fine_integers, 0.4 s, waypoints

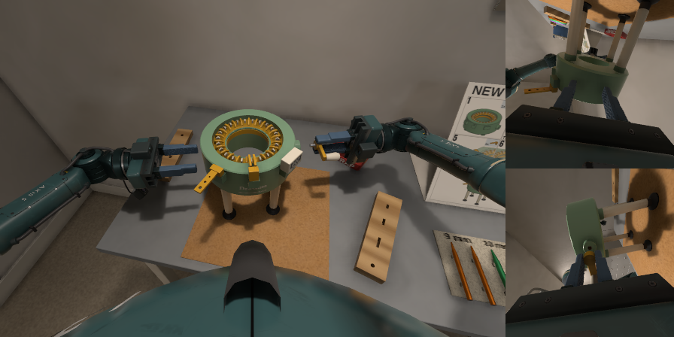R 516 -154 164, -14 99 0, 1 0 -100, 20. L 477 133 160, 11 -99 0, 99 11 -1, 48. Base. Head 0 49. Camera 107 0 550, 66 0 -75, 0 -100 0
51604,-15419,16438,-15652,-1220,1057,2039,47716,13325,15958,11274,12624,-11344,4832,0,0,0,-14,8537

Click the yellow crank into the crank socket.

51511,-14801,16424,-15644,-1225,1066,1079,47776,13077,16051,11273,12623,-11347,4832,7,-1,0,-13,8531
